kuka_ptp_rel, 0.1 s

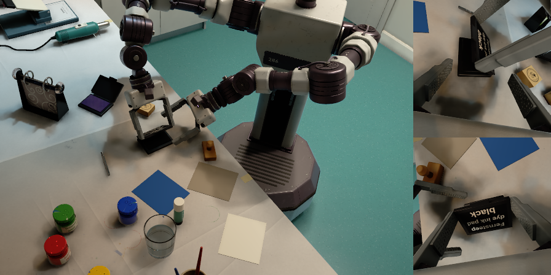R joints 121 62 -117 97 -58 24 -104, 557 -316 825, 30 44 -85, 83 -56 0, 97. L joints 102 -9 -108 97 -30 -34 -38, 507 -288 796, 49 -68 -55, -74 -65 14, 104. Torso joints 489. Camera 1373 64 1755, -66 -18 -73, -33 94 7

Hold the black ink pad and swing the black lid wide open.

R: GRIP(88.6)
L: PTP_REL {A1 0.20, A2 0.63, A3 -0.80, A4 0.10, A5 2.08, A6 1.87, A7 -1.87}
